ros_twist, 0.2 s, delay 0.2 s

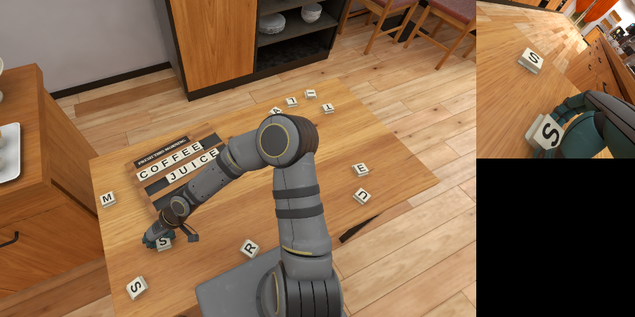R 351 239 14, 0 0 -100, 10 99 0, 39, tips 13 13 104, 20 65 105, 5 65 105. Base. Camera 62 129 794, 50 -23 -84, -42 -91 0

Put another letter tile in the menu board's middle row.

twist: {linear: {x: 0.002, y: 0.000, z: 0.047}, angular: {x: 0.00, y: 0.00, z: 0.00}}
gripper: {position: 0.022}
thumb: {thumb_x: 0.002, thumb_y: 0.038, thumb_z: -0.007}
index: {index_x: -0.002, index_y: -0.003, index_z: -0.002}
middle: {middle_x: -0.002, middle_y: -0.013, middle_z: -0.006}
cmd_vel: {linear: {x: 0.000, y: 0.000}, angular: {z: 0.00}}
